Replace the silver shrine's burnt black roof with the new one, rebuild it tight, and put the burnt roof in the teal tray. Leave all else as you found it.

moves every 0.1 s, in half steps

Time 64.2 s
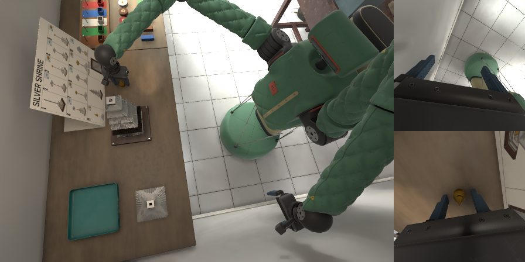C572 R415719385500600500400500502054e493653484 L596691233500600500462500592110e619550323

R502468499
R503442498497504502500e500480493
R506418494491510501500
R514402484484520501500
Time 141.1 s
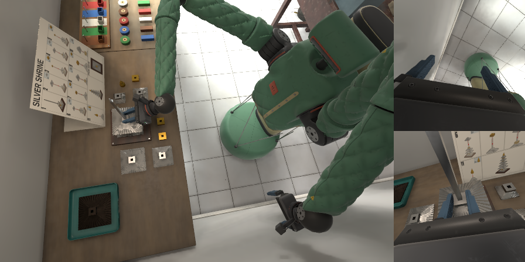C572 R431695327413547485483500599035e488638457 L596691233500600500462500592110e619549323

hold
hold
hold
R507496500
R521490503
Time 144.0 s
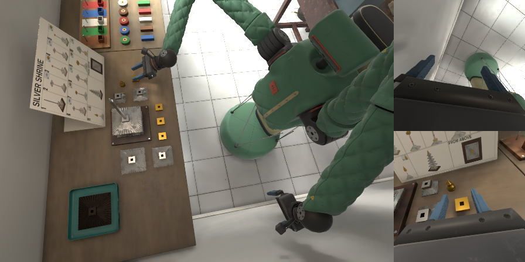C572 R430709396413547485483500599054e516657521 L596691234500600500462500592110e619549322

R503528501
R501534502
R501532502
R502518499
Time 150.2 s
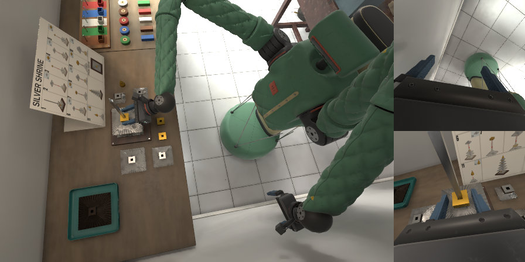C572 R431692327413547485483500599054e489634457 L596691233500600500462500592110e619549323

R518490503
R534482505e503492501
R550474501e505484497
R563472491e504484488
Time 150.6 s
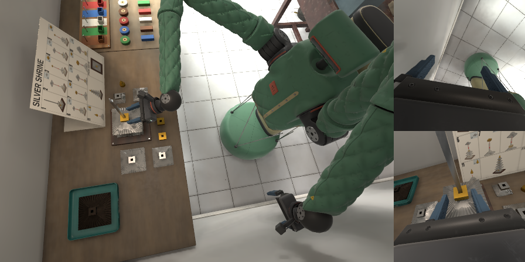C572 R439688328413547485483500599054e490631458 L596691234500600500462500592110e619549323

R562480464e497488457
R550492433e489492426
R533506413e484500404
R519514403e485508394
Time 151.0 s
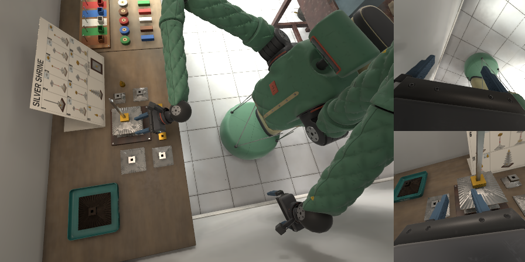C572 R448688313413547485483500599054e489628445 L596691233500600500462500592110e619549323

R505520402e487516393
R496526406e489526399
R488532409e489532403
R480540416e490538409
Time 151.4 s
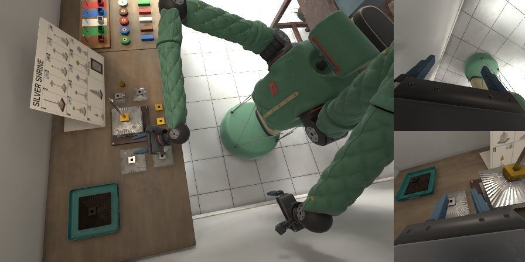C572 R446695293413547486483500599054e487632424 L596691233500600500462500592110e619549323

R470548429e492544423
R468556445e491550437
R473550468e492544458
R481536488
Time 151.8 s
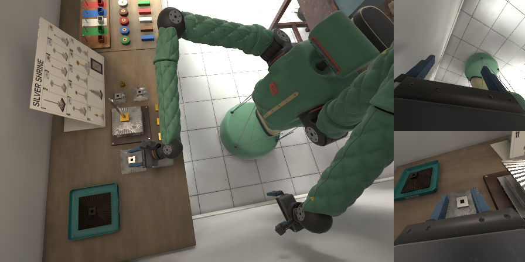C572 R440706283413547486483500599054e486639411 L596691233500600500462500592110e619549323

R490516499
hold
hold
hold
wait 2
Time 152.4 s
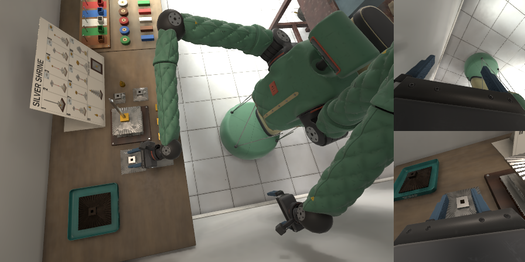C572 R439708282413547485483500599054e485641410 L596691233500600500462500592110e619549323

R500498504
R499496506
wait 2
R501498502
hold
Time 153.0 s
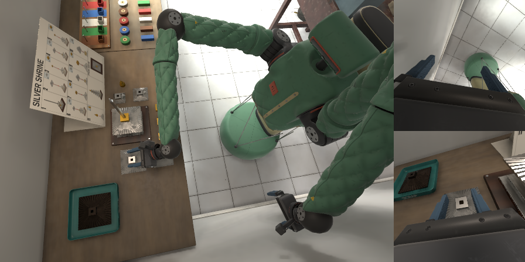C572 R438708283413547485483500599054e485641411 L596691233500600500462500592110e619549323

R501502502
R501510502
R501518502
R499520503498498501500
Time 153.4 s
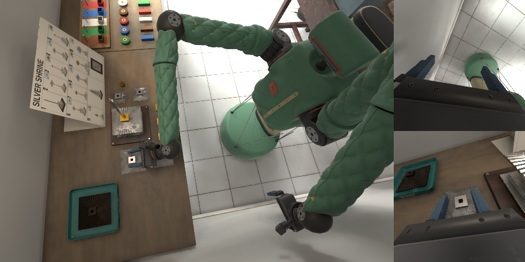C572 R438710283413547485483500599054e485643411 L596691233500600500462500592110e619549323

R499516503
R502506503
R503498501500500500460
R503496501500500500460
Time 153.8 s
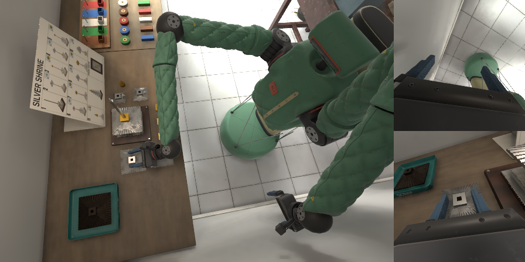C572 R438713283413547484482500598050e484645411 L596691233500600500462500592110e619549323

R501498502500500500460
R501498502500500500471
hold
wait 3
R501480502
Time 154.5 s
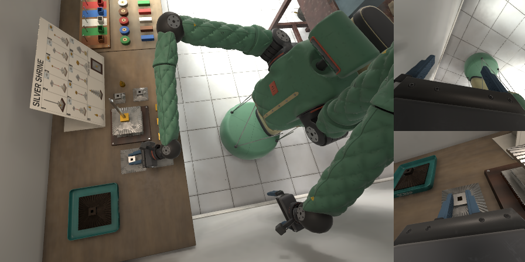C572 R438713283413547484482500598029e484645411 L596691233500600500462500592110e619549323

R501458502e504482500
R502428503e509464504
R503406505
R504396510
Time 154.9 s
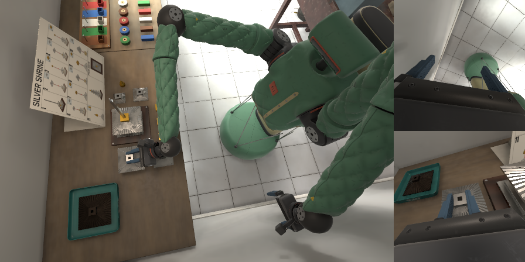C572 R438700284413547484482500598029e486637413 L596691233500600500462500592110e619549323

R501390513e513456518
R502394518e514454519
R503394520e514458522
R501394525e513460525
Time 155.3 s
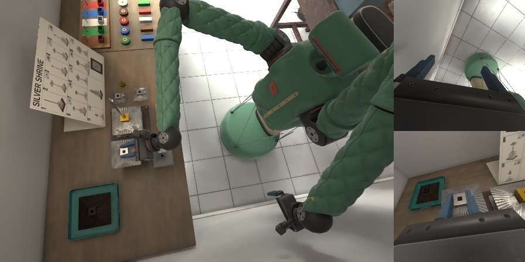C572 R439678287413547484482500598029e490626419 L596691233500600500462500592110e619549323

R501396528e515462528
R501396535e516464533
R501400539e514468534
R500400545e513470539
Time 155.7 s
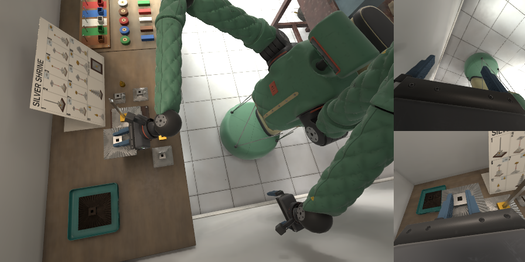C572 R438657294413547484482500598029e494617428 L596691233500600500462500592110e619549323

R496406550e512476542
R494410558e515478550
R490416567e514480557
R489432577500502500500
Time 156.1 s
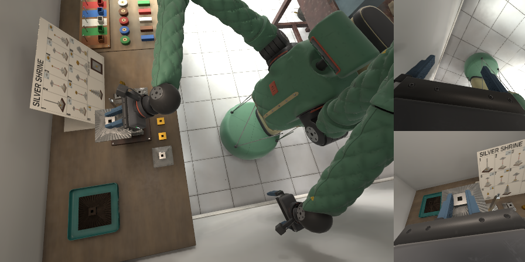C572 R437638305413547484482500598029e498610440 L596691233500600500462500592110e619549323

R483448586
R478482589
R476508583e501522570
R481526557
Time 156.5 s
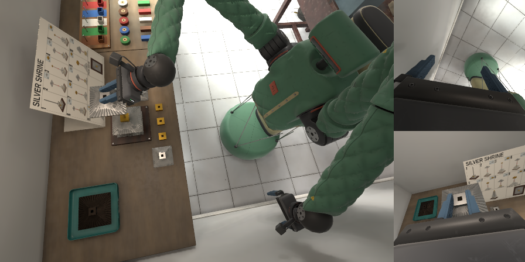C572 R432634324413547485483501599029e499612457 L596691233500600500462500592110e619549323

R492530529
R498520508
R503504501
hold
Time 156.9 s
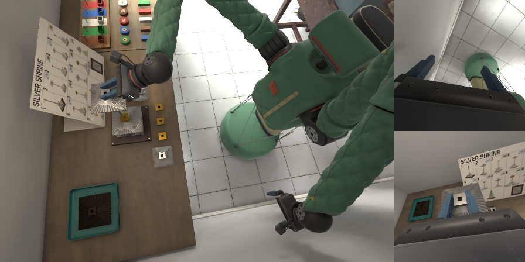C572 R431638328413547485483500599029e499614460 L596691233500600500462500592110e619549323

hold
hold
hold
R502496496
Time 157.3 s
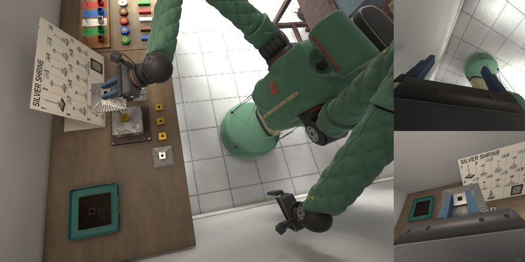C572 R431638328413547485483501599029e499614461 L596691233500600500462500592110e619549323

R504496495
hold
hold
hold
R503508498499500503500
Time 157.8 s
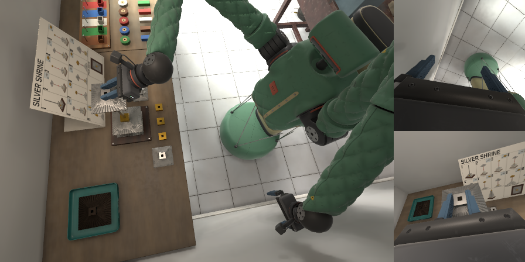C572 R431638327413547485483500599029e499614460 L596691233500600500462500592110e619549323

R502520499
R502530499
R500536500e489518493
R502544499e489518493
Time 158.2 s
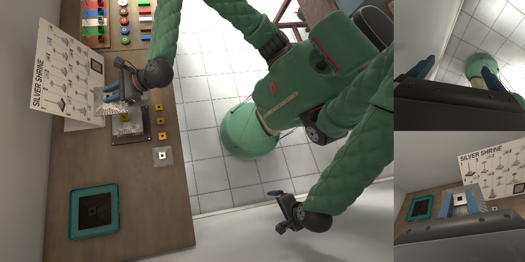C572 R431645327413546485483501599029e497617460 L596691233500600500462500592110e619549323

R504550500e487524494
R504568500e481534493
R503584498e479540492
R503594498e478544490
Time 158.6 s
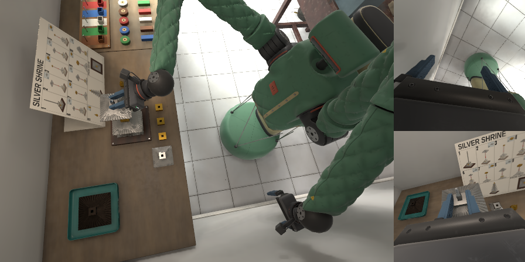C572 R431659327413546485483501599029e495622460 L596691233500600500462500592110e619549323

R503592498e476546489
R504584500e479544489
R504578500e481540488
R503556501e485532488
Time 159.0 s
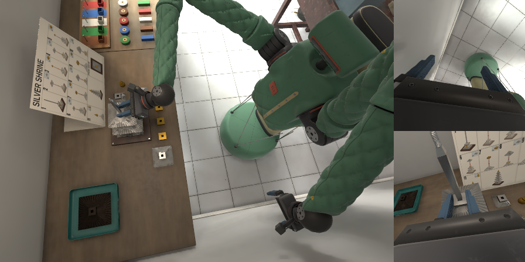C572 R431679327413546485483501599029e491630459 L596691233500600500462500592110e619549323

R504534500e489522490
R504516500
hold
hold
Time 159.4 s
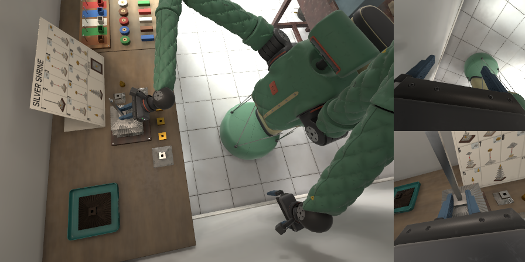C572 R431684327412546485483501599029e490632459 L596691233500600500462500592110e619549323

R503498498500500500525
hold
hold
hold
R506494501
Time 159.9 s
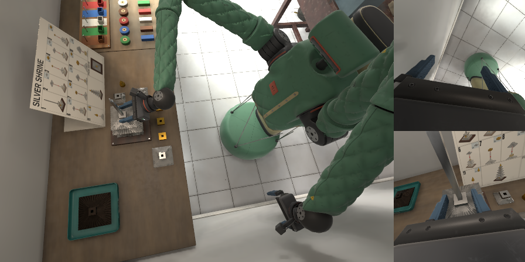C572 R431684327413546485483501599054e490633458 L596691233500600500462500592110e619549323

R518488503
R535480507
R560476512e506488510
R577478521e510484515
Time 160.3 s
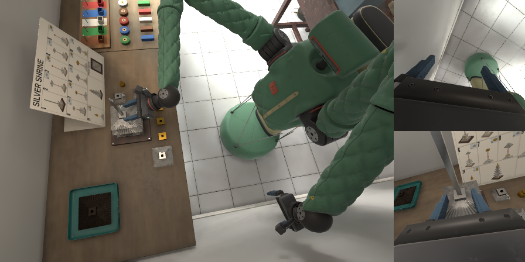C572 R438681329413546485483501599054e491631461 L596691233500600500462500592110e619549323

R584498532e509494525
R582524545e506510532
R572542554e503522538
R565554558502500499500e502528541
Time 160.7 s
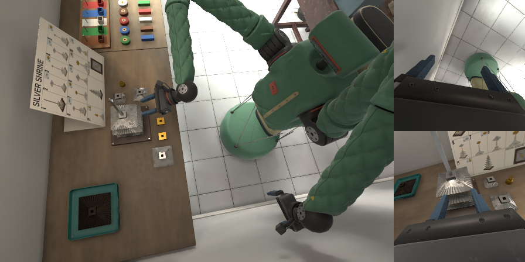C572 R455685338412546484483501599054e493631468 L596691233500600500462500592110e619550323

R555562558e500534538
R549566556e499538536
R539570551e497542533
R527568542e496542524
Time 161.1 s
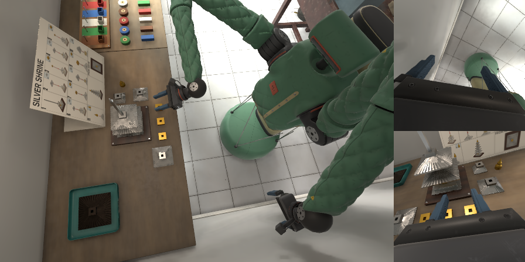C572 R464697349413546485483500599054e494638477 L596691233500600500462500592110e619549323

R509560525e493536511
R494540509
R493520500
hold
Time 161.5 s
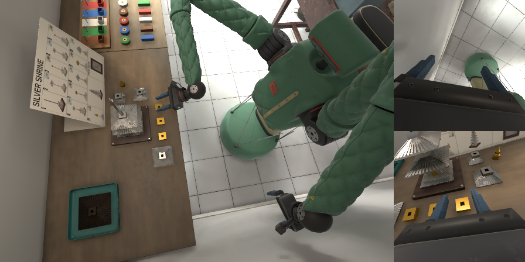C572 R464709353413546485483500599054e493643479 L596691233500600500462500592110e619549323

hold
hold
hold
R502512499
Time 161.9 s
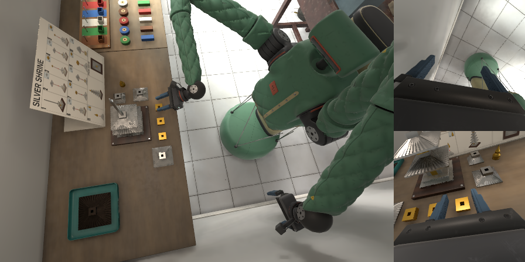C572 R465709353413546485483500599054e493643479 L596691233500600500462500592110e619549323

R502528499
R502538499e489520490
R502534499502500499500
R503520501
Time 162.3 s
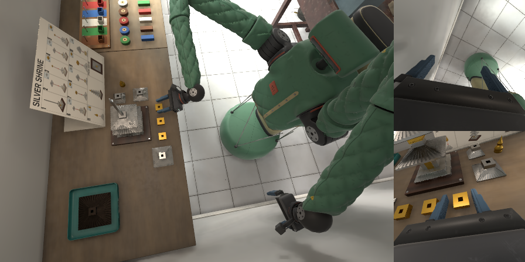C572 R464716353413547485483500599054e491647477 L596691233500600500462500592110e619549323

R503504501500500500460
R503496501500500500460
R502496499500500500460
R502498499500500500465
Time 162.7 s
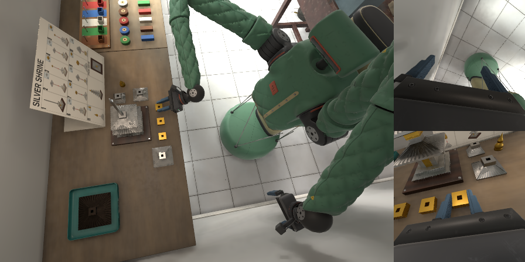C572 R464717353413547485483500599035e491647477 L596691233500600500462500592110e619549323

hold
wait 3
R502478499
R502456499
R500426496e513464509
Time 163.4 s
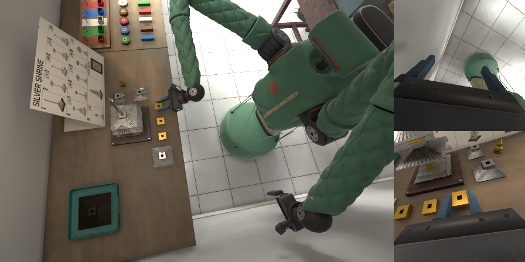C572 R464713353413547485483500599035e492646478 L596691233500600500462500592110e619549323

R496406490e516450507
R492394484e515450502
R488394481e514456500
R486394478e514456496
